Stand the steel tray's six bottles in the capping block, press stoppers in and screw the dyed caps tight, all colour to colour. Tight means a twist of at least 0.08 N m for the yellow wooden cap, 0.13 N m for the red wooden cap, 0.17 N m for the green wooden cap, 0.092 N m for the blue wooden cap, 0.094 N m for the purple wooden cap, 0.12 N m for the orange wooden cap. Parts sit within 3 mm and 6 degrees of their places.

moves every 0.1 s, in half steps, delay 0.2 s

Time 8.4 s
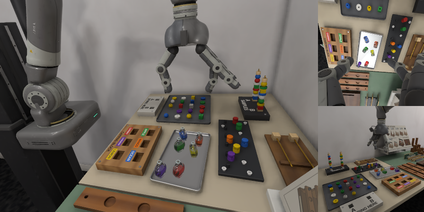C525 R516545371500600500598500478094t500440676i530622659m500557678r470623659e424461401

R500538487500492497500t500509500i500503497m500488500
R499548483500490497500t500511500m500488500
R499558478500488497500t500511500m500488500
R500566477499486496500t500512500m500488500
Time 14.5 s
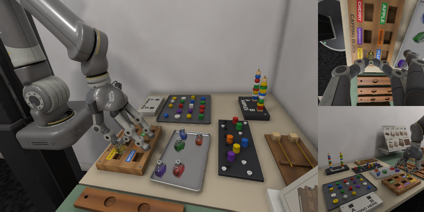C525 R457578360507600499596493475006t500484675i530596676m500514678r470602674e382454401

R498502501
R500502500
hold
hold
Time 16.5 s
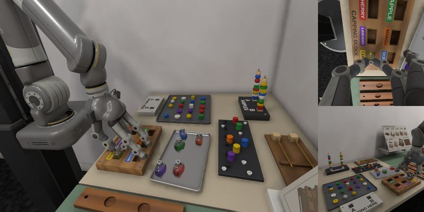C525 R456584360506600499596494474007t500484676i530595676m500514678r470603674e386454400

R503488500t500497500m500503500
R511478501500502500500t500496500m500503500r500498501
R538470504500512500500t500494500i500514492m500505500r500510494
R569468508500524500500t500496500i500517490r500516489
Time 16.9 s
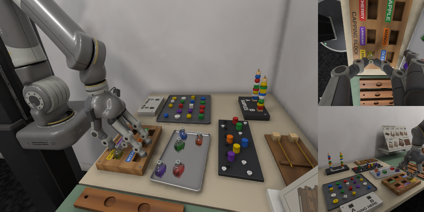C525 R457581361506600499596494473013t500481676i530596676m500517678r470601674e385454400

R597482511498532501500t500497500i500516490r500517488
R613498512500536500500i500515489r500513490
R619506514500540500500i500513490r500510492
R619506514500540500500i500510492
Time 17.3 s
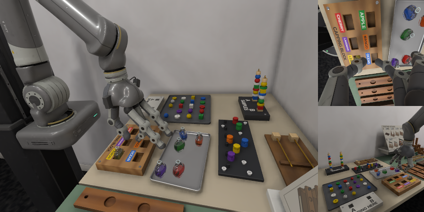C525 R477577363505600497588495452021t500477676i530614666m500521678r470618663e399455399

R611506513500536497500i500506495r500504497
R596506510500530497500
R566504507500522497500r500501499
R539504505499514498500
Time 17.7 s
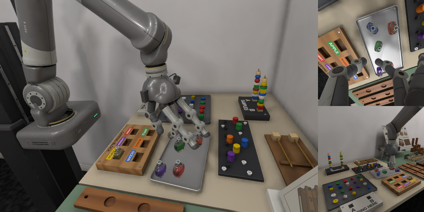C525 R501577366503600496571495430022t500476676i530624658m500521678r470624658e419459399

R517502502
Rr500502498
R499500498500500497500
R499502498
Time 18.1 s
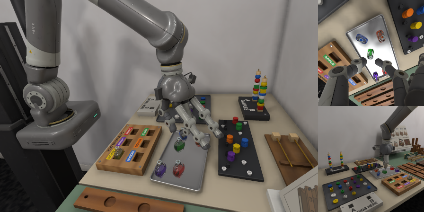C525 R506578366503600496566495425022t500476676i530624657m500521678r470623659e424461399

hold
hold
R500508500
R500518500
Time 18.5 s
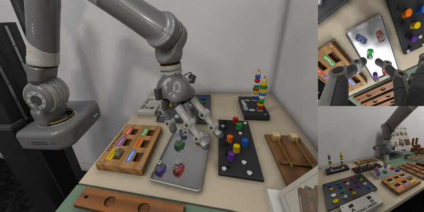C525 R506578366504600496566494425022t500476676i530624657m500521678r470623659e423461399

R500530500
R499536498
R499530498
R500520500r500503497
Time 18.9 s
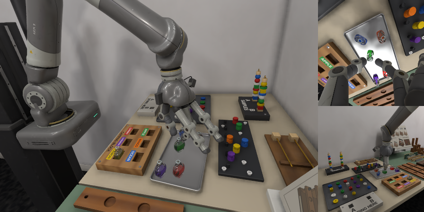C525 R506583366504600496566494425022t500476676i530624657m500521678r470623659e426462399

R500512500
hold
hold
hold
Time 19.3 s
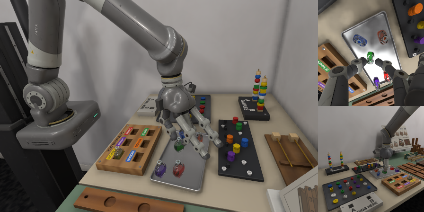C525 R506586366504600496566494425022t500476676i530624657m500521678r470622659e427463399

Rt500505500m500494500r500502498
hold
Rt500505500m500494500
Rt500505500m500494500
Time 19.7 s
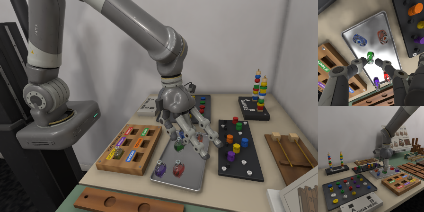C525 R506586366504600496566494425016t500479676i530624657m500518679r470622660e427463399

Rt500505500m500494500
Rt500501500m500498499
Rt500505498i500498502m500491496r500502498
Rt500510495i500493506m500483491r500498501
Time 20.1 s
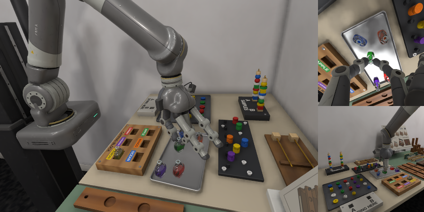C525 R506586366504600496566494425009t500482676i530624657m500515679r470621660e427463399

Rt500514493m500478489r500494505
Ri500492506r500493506
R498494501t500514494i500492506r500494504
R497480502500498500500t500513495i500492506r500495504
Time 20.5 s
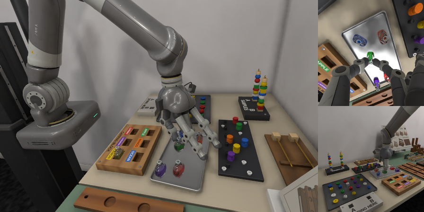C525 R506586366504600496566494425006t500483675i530617663m500513678r470615666e427463399

R485464514500490500500i500492505r500495503
R466454528500476500500i500492505r500494504
R444462548500462500500i500492505
R426480564500450500500i500492505r500495503
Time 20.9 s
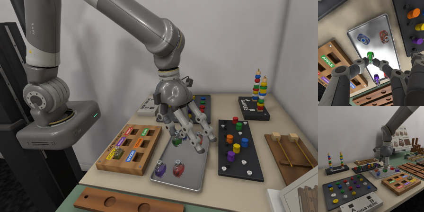C525 R503578369504600496573494432006t500483675i530608670m500513678r470608670e419459400

R421496568500446500500
R427504563500450500500
R444512548500462503500
R465516530500476503500r500498501
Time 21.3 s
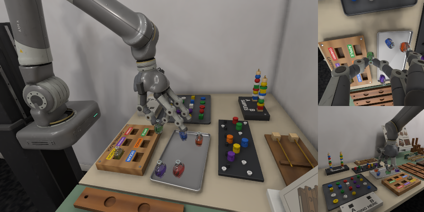C525 R486576383507600498593493464006t500483675i530600674m500513678r470603673e400455402

R484514515501488502500
hold
R498504501501500502500
Ri500499500r500498501
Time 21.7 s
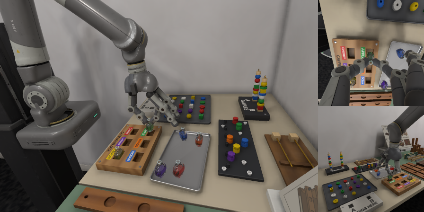C525 R481578388506600498597493475006t500483675i530600675m500513678r470602674e396454402

hold
hold
Ri500497501r500498500
hold
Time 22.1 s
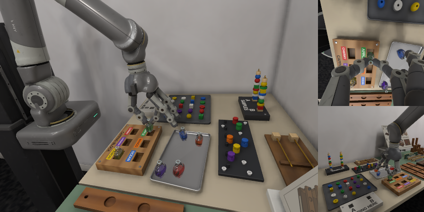C525 R481578388506600499597494475006t500483675i530599675m500513678r470600674e397454402

R500504500i500497501r500498501
R501512502i500498501r500496502
R501518502
R501522502
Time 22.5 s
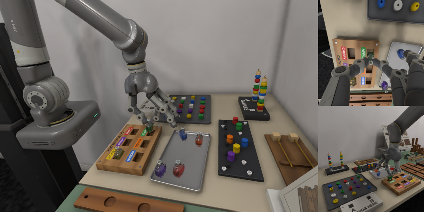C525 R481579388506600499597494475006t500483675i530595676m500513678r470598675e398454402

R500524500
R500522500
R502516499
R500510500
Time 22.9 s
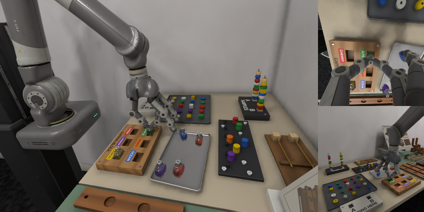C525 R482584388506600499597494475006t500483675i530595676m500513678r470595677e401455402

hold
hold
R500500500t500512495m500482492
Rt500505498m500492497
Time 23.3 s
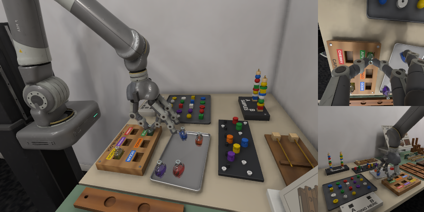C525 R482585388506600499597494475006t500483675i530595676m500513678r470595677e402455402

R500500500t500499500m500501500
R500498500t500498500m500502500
R502490499t500497500m500503500
R508480497t500496500m500503500
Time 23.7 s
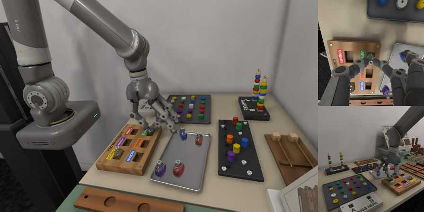C525 R482584388506600499597494475010t500482675i530595676m500515678r470595677e401455402

R529470488500502500500t500495500i500512494m500505500r500512493
R556466477500504500500i500517491r500519490
R580480466500506500500i500517490r500520488
R595496463500506500500i500515489m500502500r500517488
